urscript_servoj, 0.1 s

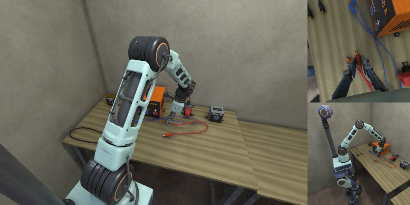R joints 6 36 -9 99 23 54 -126, 517 -38 85, -5 26 -97, 99 14 -1, 20. Torso joints 347. Base. Camera -96 -191 700, 74 31 -60, 38 -93 -1
servoj([0.1036, 0.6246, -0.1486, 1.7250, 0.4075, 0.9450, -2.2040])
rq_move(219)
set_torso([0.347])
set_base([0.000, 0.000, 0.0000])

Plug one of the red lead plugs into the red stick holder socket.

servoj([0.1042, 0.6059, -0.1991, 1.7476, 0.4754, 0.8874, -2.0037])
rq_move(254)
